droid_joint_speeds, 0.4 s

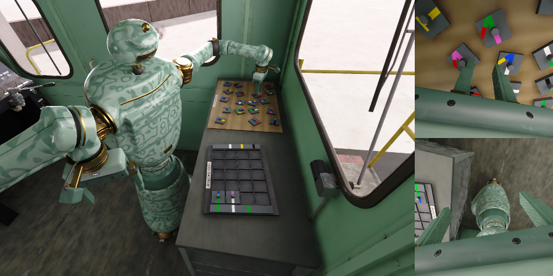R joints 153 74 -107 122 -115 141 -144, 363 -340 251, 0 1 -100, -64 -77 -1, 110. L joints 87 99 -75 99 128 -108 38, 370 575 69, 1 -1 -100, 3 -100 2, 30. Torso joints 239. Base. Camera 707 -410 662, -43 58 -69, 83 56 -5

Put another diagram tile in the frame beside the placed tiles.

[0.00, 0.00, 0.00, 0.00, 0.00, 0.00, 0.00, 0.00, -0.04, 0.03, -0.07, -0.21, -0.06, 0.14, -0.32, 0.73, 0.000, 0.000, 0.000, 0.000]
